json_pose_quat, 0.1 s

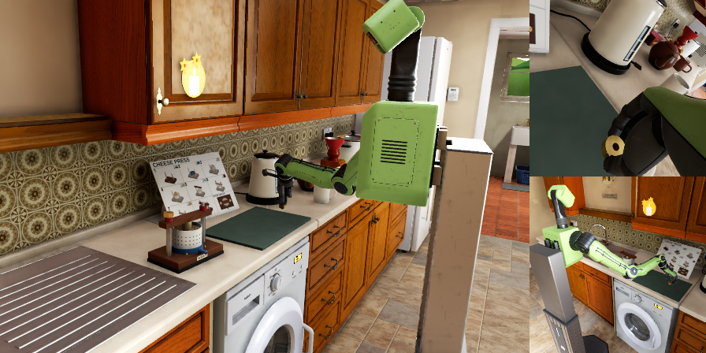R 532 -579 84, -4 -1 -100, 27 -96 0, 23, tips 15 26 125, 24 64 126, 6 65 126, -10 43 55. Base. Camera -39 1105 605, 36 -91 -22, -93 -37 4
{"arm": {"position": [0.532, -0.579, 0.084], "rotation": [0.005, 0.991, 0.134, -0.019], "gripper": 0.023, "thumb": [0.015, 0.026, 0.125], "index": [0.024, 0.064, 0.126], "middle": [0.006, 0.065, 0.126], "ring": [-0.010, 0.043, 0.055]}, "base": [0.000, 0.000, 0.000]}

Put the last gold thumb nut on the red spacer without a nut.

{"arm": {"position": [0.555, -0.529, 0.101], "rotation": [0.002, 0.978, 0.207, -0.021], "gripper": 0.008, "thumb": [0.017, 0.046, 0.120], "index": [0.022, 0.054, 0.123], "middle": [0.006, 0.056, 0.123], "ring": [-0.010, 0.042, 0.056]}}
